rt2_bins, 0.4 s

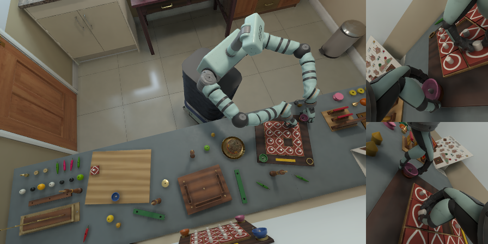R 665 15 36, 5 -1 -100, 96 28 4, 7, tips 12 27 104, 20 49 106, 6 46 106. L 714 139 32, 2 4 -100, -95 30 0, 46, tips 13 -8 105, 20 -67 105, 6 -68 106. Base. Camera 504 -707 1182, -29 20 -94, 69 72 -7

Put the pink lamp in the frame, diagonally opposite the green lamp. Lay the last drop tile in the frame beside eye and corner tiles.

0 127 122 176 129 130 111 160 128 121 128 128 137 128 128 139 127 128 129 146 128 128 128 46 128 134 128 128 119 128 128 119 128 128 128 128
